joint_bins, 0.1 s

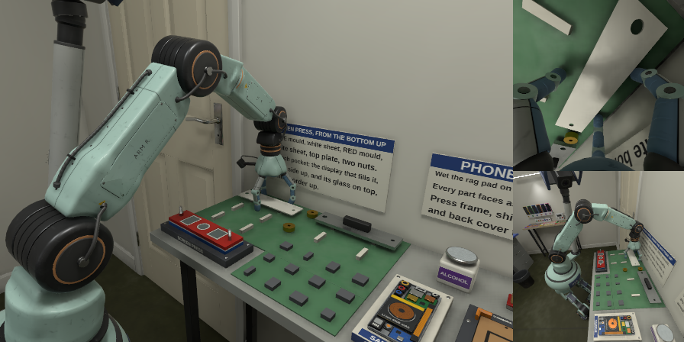R joints -39 29 83 -10 57 10, 437 347 6, 3 1 -100, 84 54 3, 104, tips 0 -60 146, 52 30 147, -52 30 147. Torso joints 106. Base. Camera 147 -530 422, 25 91 -33, 96 -27 0

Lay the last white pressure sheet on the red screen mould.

128 128 128 128 128 128 170 128 136 128 124 126 129 132 126 129 128 128 128 128
